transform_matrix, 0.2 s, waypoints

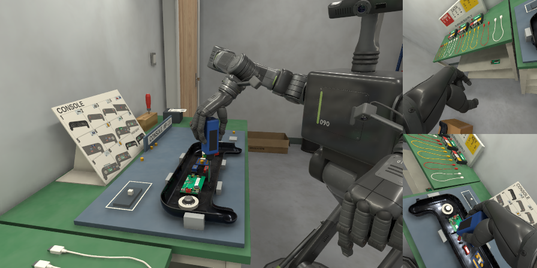R 454 -124 190, -1 1 -100, 100 -8 -1, 36, tips 13 20 124, 22 70 126, 4 73 125, -14 73 120, -28 68 109. L 423 311 167, -1 0 -100, -100 0 1, 24, tips 15 -20 125, 15 -74 126, 6 -44 74, -10 -40 66, -21 -39 59. Base. Camera 755 470 428, -39 -86 -32, -91 41 1
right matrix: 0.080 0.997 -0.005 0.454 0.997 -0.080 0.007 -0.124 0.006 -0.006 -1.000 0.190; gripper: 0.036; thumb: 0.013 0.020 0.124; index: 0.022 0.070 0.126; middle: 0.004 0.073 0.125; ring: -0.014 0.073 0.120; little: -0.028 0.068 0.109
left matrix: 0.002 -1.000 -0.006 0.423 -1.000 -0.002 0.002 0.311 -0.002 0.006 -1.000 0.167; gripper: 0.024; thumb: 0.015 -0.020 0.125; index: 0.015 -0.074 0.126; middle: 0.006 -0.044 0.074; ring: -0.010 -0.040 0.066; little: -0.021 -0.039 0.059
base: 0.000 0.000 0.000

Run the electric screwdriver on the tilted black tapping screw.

right matrix: 0.079 0.997 -0.006 0.450 0.997 -0.079 0.004 -0.125 0.004 -0.006 -1.000 0.189; gripper: 0.021; thumb: 0.014 0.061 0.109; index: 0.020 0.049 0.119; middle: 0.005 0.061 0.122; ring: -0.013 0.064 0.117; little: -0.027 0.068 0.109
left matrix: 0.002 -1.000 -0.001 0.424 -1.000 -0.002 -0.003 0.311 0.003 0.001 -1.000 0.166; gripper: 0.025; thumb: 0.015 -0.019 0.125; middle: 0.006 -0.044 0.075; ring: -0.010 -0.040 0.065; little: -0.022 -0.039 0.060
